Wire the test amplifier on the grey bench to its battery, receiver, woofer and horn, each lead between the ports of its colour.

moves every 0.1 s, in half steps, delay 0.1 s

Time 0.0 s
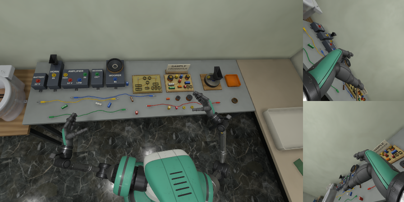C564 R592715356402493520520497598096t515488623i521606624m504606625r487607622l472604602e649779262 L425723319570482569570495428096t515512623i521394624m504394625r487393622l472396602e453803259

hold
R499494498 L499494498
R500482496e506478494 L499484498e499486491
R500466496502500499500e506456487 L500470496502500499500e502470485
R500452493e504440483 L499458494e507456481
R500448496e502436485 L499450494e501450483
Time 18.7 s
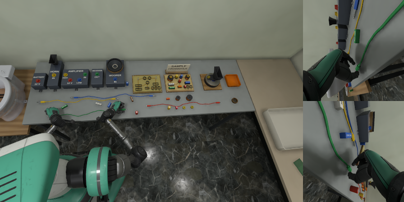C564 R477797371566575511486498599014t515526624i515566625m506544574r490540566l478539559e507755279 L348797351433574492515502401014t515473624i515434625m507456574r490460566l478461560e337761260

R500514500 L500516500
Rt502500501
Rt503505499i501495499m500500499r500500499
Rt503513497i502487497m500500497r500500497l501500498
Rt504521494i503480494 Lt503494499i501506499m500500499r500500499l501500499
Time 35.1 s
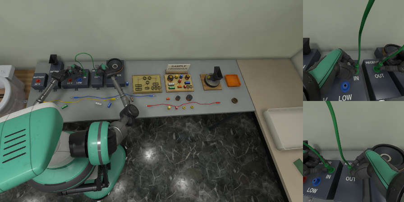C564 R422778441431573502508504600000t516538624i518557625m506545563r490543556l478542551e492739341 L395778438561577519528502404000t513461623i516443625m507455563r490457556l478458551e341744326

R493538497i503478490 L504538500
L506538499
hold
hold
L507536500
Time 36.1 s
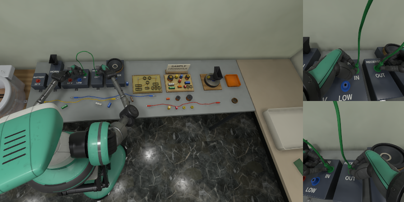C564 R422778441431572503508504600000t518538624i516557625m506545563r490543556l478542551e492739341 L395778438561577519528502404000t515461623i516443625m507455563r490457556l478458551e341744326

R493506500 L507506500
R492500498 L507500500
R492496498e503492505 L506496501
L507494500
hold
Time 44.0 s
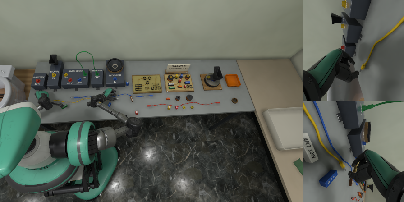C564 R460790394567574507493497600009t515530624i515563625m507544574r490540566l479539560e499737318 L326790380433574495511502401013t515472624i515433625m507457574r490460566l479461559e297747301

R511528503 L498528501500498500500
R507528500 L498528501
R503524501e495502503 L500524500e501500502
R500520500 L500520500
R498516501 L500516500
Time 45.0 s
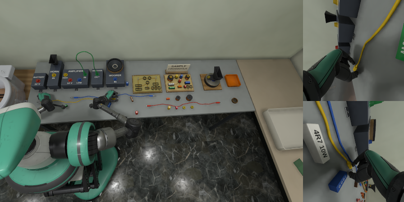C564 R462797394567574507493496600009t513530624i515563625m507544574r490540566l479539560e498738318 L326798381433574494512503401011t513471624i515433625m507457574r490460566l479461559e299749301

R491504496i500503500 L502502499t503492498i502510498m500500498
R481500495 L505496497t502504501i500498501m500500501r500500501l500500501
R472500496t505498500i500503500 Lt501510502i499492502m500500502r500500502
R470500497t505498500 L500496500t500511502i499491501
R475500497t505498500i500500501 Ll501500501
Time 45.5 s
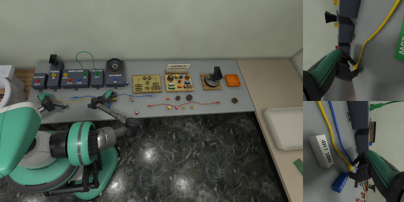C564 R457797394567574507493497600012t514528624i515567625m507544574r490540566l479539560e496740319 L326798380433574494511502401012t515472624i515434625m507457574r490460566l478461559e299749301

R485500498t503503500i500498500 L500498500t500498501i500502500
R492502498t501505500i500494500 Lt500493500
R496504500i500493500 L502502499
Rt501505500 L500502500t500494500i500504500
R500502500t501505500i501493500 Lt500496500i500504500
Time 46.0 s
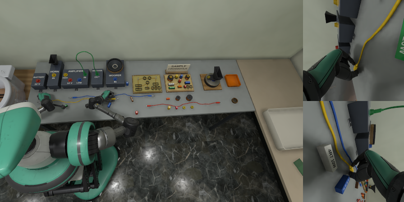C564 R455797394567574507493497600006t514532625i515562626m507544574r490540566l479539560e494741320 L326798380433574494511502401007t514468624i515436625m507457574r490460566l479461559e299749301

Rt501505500i501492499 Lt501496500i500504500
Rt501505500i501491499 Lt501495500i500504500
Rt501504499i501493498 L501498502t501495500i501504500
R501502497t502511496i502487495m500500498r500500498l500500498 Lt501498500i500501500
Rt502517493i503481492m500500497r500500497 Lt501493497i501507497m500500499r500500499l500500499
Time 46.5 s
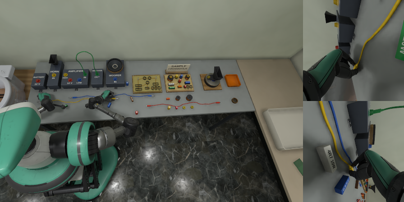C564 R455797394567574507493497600001t514534625i516558626m507544574r490540566l479539559e494741320 L326797380433574494512502401001t514464625i516440626m507457574r490460566l479461559e299749301

Rt503519493i504480492m500500497l501500497 Lt502487495i502513495m500500497r500500497l500500497
Rm500500497r500500497 Lt501490497i501509497
Rm500500497r500500497l501501497 Lt501493498i501506499m500500497r500500497
Rt503517494m500500497r500500497 L500500500i501506498m500500497r500500497l501499498
Rm500500497r500500497l500500498 Lm500500497l501499498
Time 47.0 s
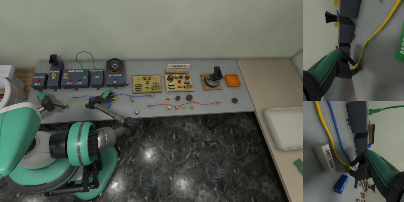C564 R455796394567574507493496600000t514536624i520557626m507544569r490540561l479540555e494741320 L326797380433574494511503401000t515463624i516441625m507457570r490460562l479460556e299749301

Rt504517494m500500497r500500497l500500498 Lt501492498i501508498m500500497r500500497l500499498
R501508497t503513496i499484494
R515508498t501505499i499495499m500500501r500500501l500501500 Lm500500497r500499497l500500498
R531506500t500499500i501501500m500500502l500500501
R529504501i501501500 Lm500500497r500499498l500499498
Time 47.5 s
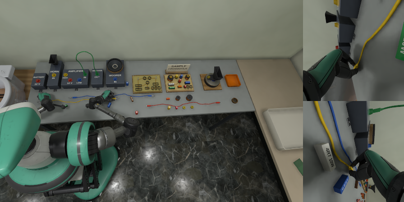C564 R457797394567574508492497600001t514535624i518557626m507544567r490540559l479540554e495741319 L326797380433574494511502401000t515463625i516441626m507457566r490459559l479459553e299749301

Rt500499499i501502499
Rt500498500i501503500l501500501
R502506499t500499500 Lm500499499r500499499l500500499
R486506497t500494500i500509500m500500502r500500502l500500502
R472506496t501503500i496499500m500499506r500500506l500499505
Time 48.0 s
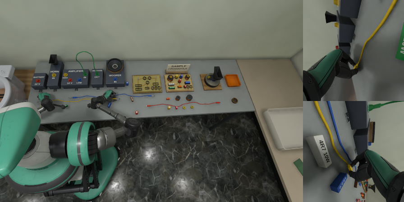C564 R458797394567574507493497600005t514531624i519559625m507544568r490540561l479540555e496740319 L326797380433574494511502401000t515463625i516441626m507456563r490458557l478458551e299749301

R475506497t501505500i497497500
R490506499t501505500i498496500
Ri500494500
Rt501505498i501494498 Lt501490497i502509497r499499499
Rt502511497i502488496m500500498r500500497l500500498 Lt500492497i501508497
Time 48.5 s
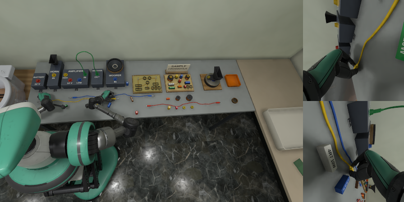C564 R455797394567574507493497600002t514534625i516559627m507543574r490540566l479539560e494741319 L326797380433574494511502401000t515463625i516441626m507456563r490458557l478459551e299749301

Rt502518494i503482492m500500497l501500497
R499502498m500500497r500500497 Lt501492497
Rt503518494i503482493m500500497r500500497l501501497 Li501507498
Rm500500497r500500497
Rm500500497r500500497l500500498
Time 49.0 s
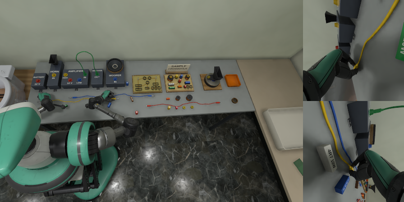C564 R455797394567574507493497600000t514536624i516557626m507543570r491540561l479540555e494741319 L326797380433574494512502401000t514463624i516441625m507456563r490457556l478458551e299749301

Rm500500497r500500497l500500498
R500502500
Rm500500497r500501497l500501498
hold
R500500500500500500500m500500497r499501498l500501498 L500498500502500499500
R499492498504500500500 L500490500504500500500
R499480498510500501500 L497478499510500501500
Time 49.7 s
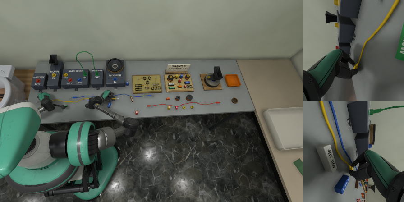C564 R455797394567574507493497600000t514536624i516557626m507544564r490541557l479541552e494741319 L326797380434575495511503401000t514463624i516441625m507456563r490457556l478458551e299749301

R501470497521500504500t503515495i503486494m500501499r500502499l500501499 L496470498521500504500
R498466497531500504500t502509497i502491497e517490489 L495468496533500503500
R496466498536500508500t501508498i501493498 L493466497538502500500
R494466499536498513500 L489466497537502496500
R493466500535496518500t501508498 L487464501539504490500i501508497
